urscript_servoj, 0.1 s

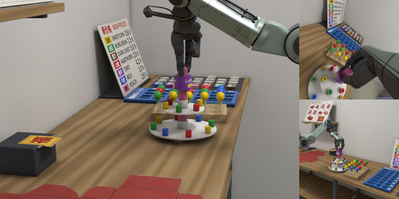R joints -2 29 91 -41 -112 70, 651 -99 1058, 0 0 -100, 6 -100 0, 22, tips 20 35 148, 31 76 150, 8 76 149, -13 51 68. Torso joints 777. Base. Camera 317 1330 1324, 28 -93 -24, -96 -29 -2
servoj([-0.0413, 0.4995, 1.5865, -0.7092, -1.9620, 1.2270])
rq_move(207)
set_thumb([0.020, 0.035, 0.148])
set_index([0.031, 0.076, 0.150])
set_middle([0.008, 0.076, 0.149])
set_ring([-0.013, 0.051, 0.068])
set_torso([0.777])
set_base([0.000, 0.000, 0.0000])

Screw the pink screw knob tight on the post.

servoj([-0.0410, 0.4969, 1.5907, -0.7077, -1.9579, 1.2210])
rq_move(211)
set_thumb([0.020, 0.034, 0.148])
set_index([0.031, 0.077, 0.150])
set_middle([0.008, 0.077, 0.149])
set_base([0.000, 0.000, 0.0001])
